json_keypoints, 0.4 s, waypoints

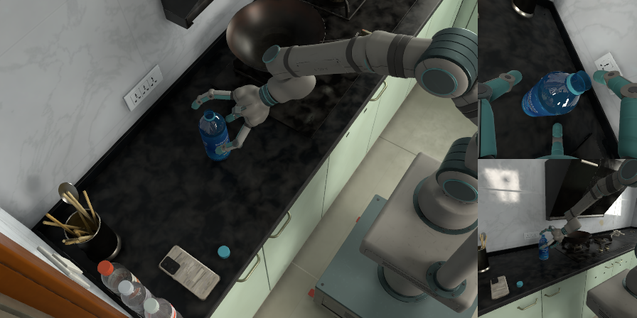R 661 153 946, 63 53 -57, 71 -69 14, 145, tips 0 -82 179, 72 41 179, -72 42 179. Camera 59 656 2047, 37 -35 -86, -80 -60 -10
{"arm": {"points": [585.7, 89.8, 1014.0, 603.0, 210.1, 933.6, 719.9, 95.6, 957.5], "thumb": [0.0, -82.1, 179.2], "index": [71.6, 41.2, 179.2], "middle": [-71.5, 41.6, 179.4]}}

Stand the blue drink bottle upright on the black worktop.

{"arm": {"points": [569.9, 69.5, 978.6, 601.3, 204.6, 933.3, 711.8, 81.7, 947.0], "thumb": [0.0, -82.3, 179.1], "index": [71.9, 41.3, 179.2], "middle": [-72.6, 41.3, 179.1]}}
